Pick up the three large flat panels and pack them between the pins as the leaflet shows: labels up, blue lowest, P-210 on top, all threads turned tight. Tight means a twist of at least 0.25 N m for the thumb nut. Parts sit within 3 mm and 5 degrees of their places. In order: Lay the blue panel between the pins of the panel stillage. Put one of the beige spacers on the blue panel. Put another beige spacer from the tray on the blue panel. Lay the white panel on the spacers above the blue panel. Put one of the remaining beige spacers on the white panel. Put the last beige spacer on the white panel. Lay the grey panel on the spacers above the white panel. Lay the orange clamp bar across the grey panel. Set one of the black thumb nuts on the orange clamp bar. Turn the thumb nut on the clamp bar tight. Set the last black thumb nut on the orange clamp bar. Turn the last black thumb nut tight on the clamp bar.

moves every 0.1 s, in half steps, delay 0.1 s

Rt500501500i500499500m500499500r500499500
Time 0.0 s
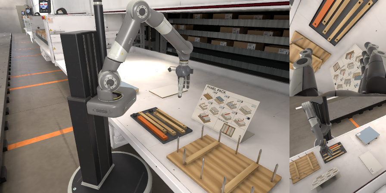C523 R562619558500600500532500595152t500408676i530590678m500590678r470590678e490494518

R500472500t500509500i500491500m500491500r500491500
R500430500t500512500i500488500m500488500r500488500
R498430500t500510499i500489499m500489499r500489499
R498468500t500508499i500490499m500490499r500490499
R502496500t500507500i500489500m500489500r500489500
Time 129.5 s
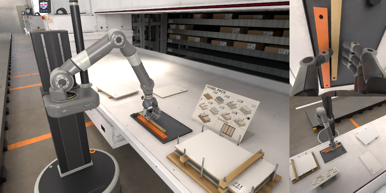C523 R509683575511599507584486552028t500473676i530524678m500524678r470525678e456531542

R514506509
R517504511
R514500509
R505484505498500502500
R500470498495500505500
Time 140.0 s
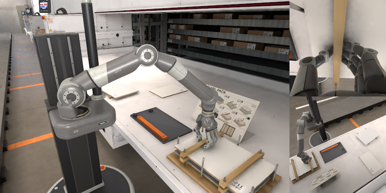C523 R583668479501600499558498418032t500471675i530526678m500527678r470526678e499544480

Rt500495500r500502500
Ri500501500
R500476500
R500434500
R497406495502504498500m500499500r500499500
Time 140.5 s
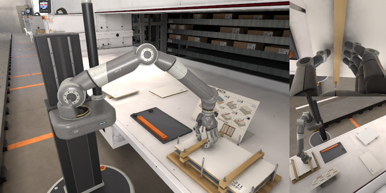C523 R583665479501600499558498418040t500466675i530529678m500529678r470529678e499543480

R495408485505514495500t500504499i500498499m500497499r500497499
R492432471513526493500t500500501i500499500m500499500r500499500
R486464456520540490500t500504499i500498499m500498499r500498499
R484488444524550487500t500508498i500496499m500496499r500496499
R484496442526552486500t500501500i500500501m500501500r500501500
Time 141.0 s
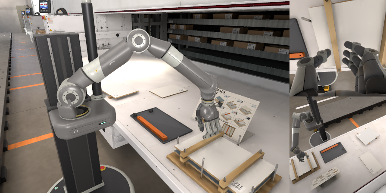C523 R581647472510599509536504407036t500468675i530527677m500527678r470527677e491527474

R484498444528550486500t500502500i500499500m500499500r500499500
R484500444528550488500t500498502i500503501m500503501r500503501
R482500443531550491500t500499501
R482500445533548493500
R484498444535546492500e482488424
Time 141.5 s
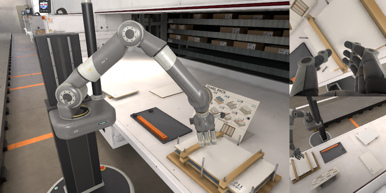C523 R577647457529592525490529405035t500469676i530528678m500528678r470528678e485517457

R484500444538546494500
R486500444538544496500
R485500442540542497500
R484500444543542499500
R484500444543540499500
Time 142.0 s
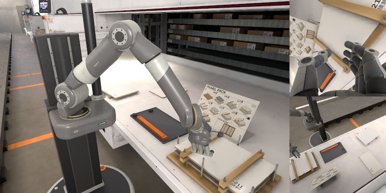C523 R573647441546579540456560433036t500469676i530529678m500528678r470528678e480516436

R489500457535530499500
R494502481516514499500
R500500498504504499500
hold
hold
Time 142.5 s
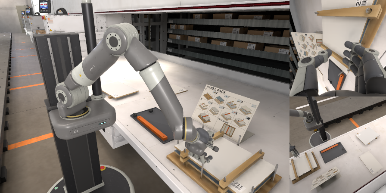C523 R571646435555571545446571455036t500469676i530529678m500528678r470528678e478518425

hold
hold
B499500500
B496500500
B491500500
B487500500
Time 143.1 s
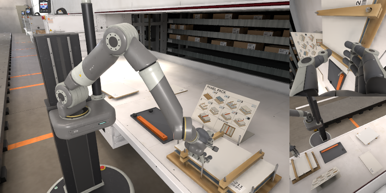C523 R570647435555571545446571455036t500469676i530529678m500528678r470528678e478518425

B484500500
B481500500
B477500500
B474500500
B470500500
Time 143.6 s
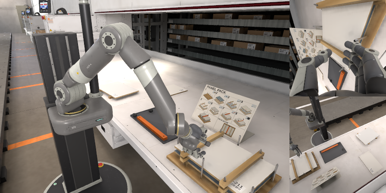C523 R565646444555571545446571455036t500469676i530529678m500528678r470528678e472518433

B467500500
B464500500
B461500499
B457500499
B454500500
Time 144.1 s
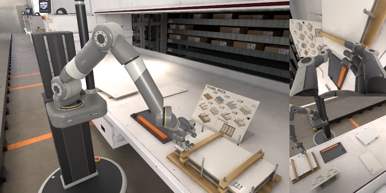C523 R554647461555571545446571455036t500469676i530529678m500528678r470528678e462518449

B452500500
B449500500
B446500500
B444500500
B442500500
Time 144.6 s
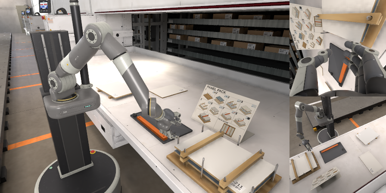C523 R539646484555571545446571455036t500469676i530529678m500528678r470528678e447518472

B439500499
B437500499
B435500500
B434500500
B432500500
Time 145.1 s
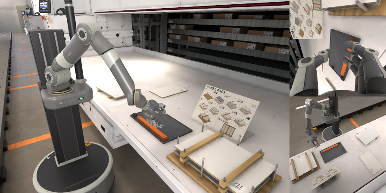C523 R520647513555571545446571455036t500469676i530529678m500528678r470528678e429518500

B430500499
B429500499
B428500500
B427500500
B426500500
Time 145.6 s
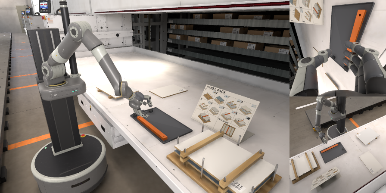C523 R499646546555571545446571455036t500469676i530529678m500528678r470528678e408518532

B425500499
B425500500
B425500500
B424500500
B424500499
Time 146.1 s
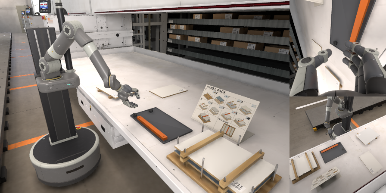C523 R477647580555571545446571455036t500469676i530529678m500528678r470528678e386518567

B425500499
B425500499
B426500500
B427500500
B427500500
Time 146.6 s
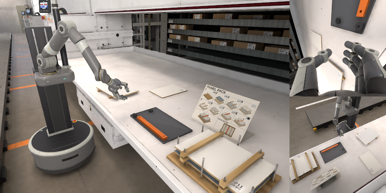C523 R454646615555571545445571455036t500469676i530529678m500528678r470528678e363518602

B429500500
B430500500
B431500499
B432500499
B434500500
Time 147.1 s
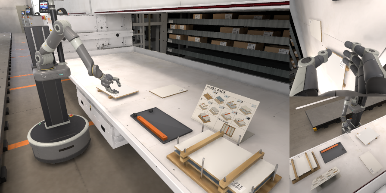C523 R433646647555571544445571455036t500469676i530529678m500528678r470528678e342518635

B437500500
B439500500
B440500500
B442500499
B445500499
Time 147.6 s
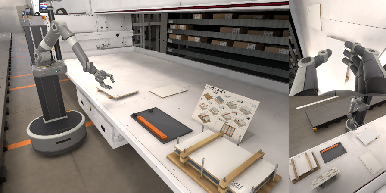C523 R415646676555571544445571455036t500469676i530529678m500528678r470528678e323518664

R500500498 B448500500
B451500500
B453500500
B456500500
B459500500
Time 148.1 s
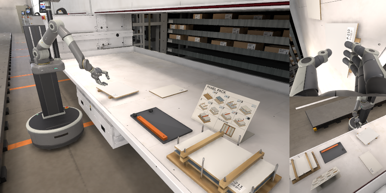C523 R400646699555571544445571455036t500469676i530529678m500528678r470528678e308518688

B462500500
B466500500
B469500500
B472500499
B475500499
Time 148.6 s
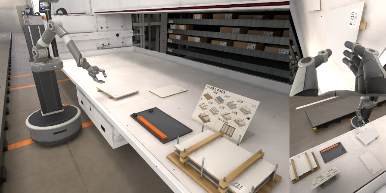C523 R390646716555571544445571455036t500469676i530529678m500528678r470528678e297518705

B479500500
B483500500
B486500500
B490500500
B493500500
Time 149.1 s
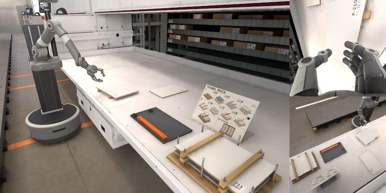C523 R384646724555571544445571455036t500469676i530529678m500528678r470528678e291518715

hold
hold
hold
hold
hold
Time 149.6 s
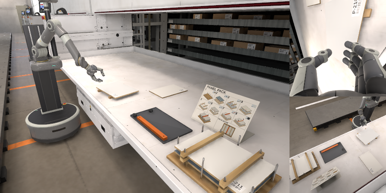C523 R383646725555571544445571455036t500469676i530529678m500528678r470528678e290518716

B502500500
B511500501
B522500503
B526500503
B518500502
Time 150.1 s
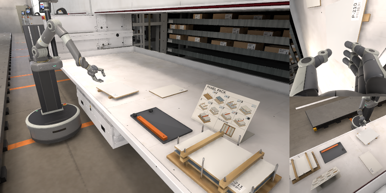C523 R387646720555571544445571455036t500469676i530529678m500528678r470528678e293518712

hold
hold
hold
hold
hold
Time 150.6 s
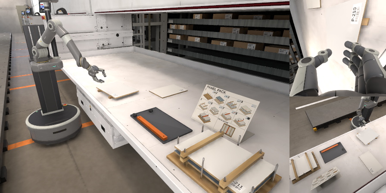C523 R389646718555571545446571455036t500469676i530529678m500528678r470528678e296518709

hold
R497544507
R494588511
R495606513
R495602513500500500500
R493602514
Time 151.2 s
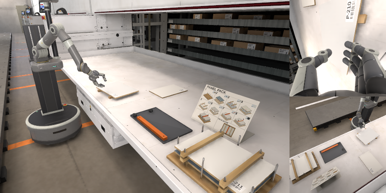C523 R388662720555571545446571455036t500469676i530529678m500528678r470528678e301528704

R494598511500500500500
R496560509
hold
R498500500
hold
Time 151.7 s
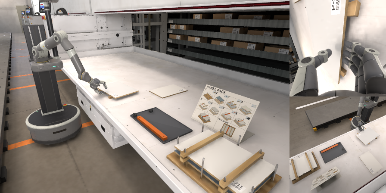C523 R387680723554570546446571455036t500469676i530529678m500528678r470528678e308542699

hold
hold
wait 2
R498500502
hold
hold
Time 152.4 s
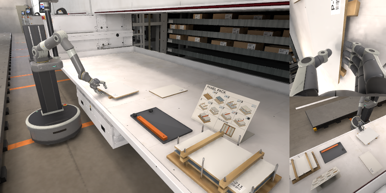C523 R387681723554571545446571455036t500469676i530529678m500528678r470528678e308542699

hold
R507516503
R514530507
R519528514
R522514516
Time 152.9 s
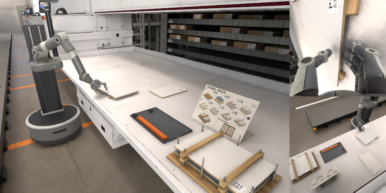C523 R389685724554571545446571455036t500469676i530529678m500528678r470528678e309546699

R522504518
R525500519
R525500521
R523500520
R513500514
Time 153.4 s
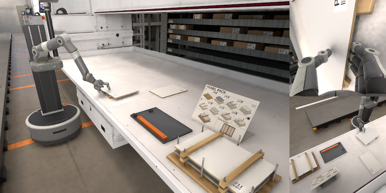C523 R395686729554571545446571455036t500469676i530529678m500529678r470529678e313549702

hold
hold
Rt500504500
Rt500505500
Rt500505500
Rt500505500
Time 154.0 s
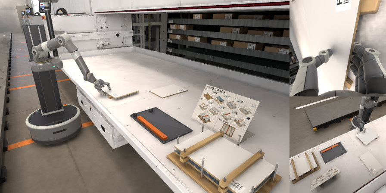C523 R396686730554571545445570454033t500473676i530529678m500529678r470529678e313549704

Rt500505500
Rt500505500
Rt500505500
Rt500505500
Rt500505500
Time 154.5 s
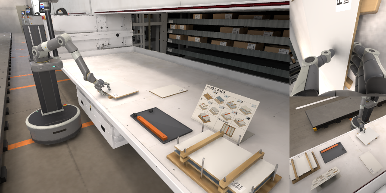C523 R396686730554571545445570454026t500480676i530529678m500529678r470529678e313549704

Rt500505500
Rt500505500
Rt500503498i500498499m500497499r500497499
Rt500510495i500493498m500493498r500493498
Rt500517492i500489497m500489497r500489497
R502498502t500518491i500489497m500488497r500489497
R502486500t500517492
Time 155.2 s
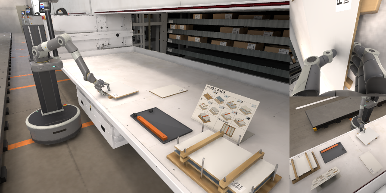C523 R396686731554571545446571455018t500486674i530527677m500527677r470527677e313549703

R500474500i500490498r500490498
R500462502r500489497
R500456502t500513494i500490497
R502450502
R505450503i500489497m500489497r500489497
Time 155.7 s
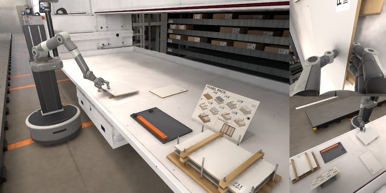C523 R397679731555570545446571455012t500490673i530525677m500525677r470525677e311544704

R505450503t500512495
R505450505
R508450507500500500500
R508452507t500513494m500490497r500490497
R508452507i500491497
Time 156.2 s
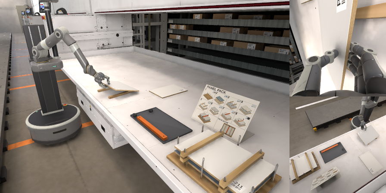C523 R398666732555570545446571455009t500491673i530523677m500523677r470523677e308534708

R508450509500500498500
R510450508502500498500i500491497
R509454506
R505472503
Ri500491498
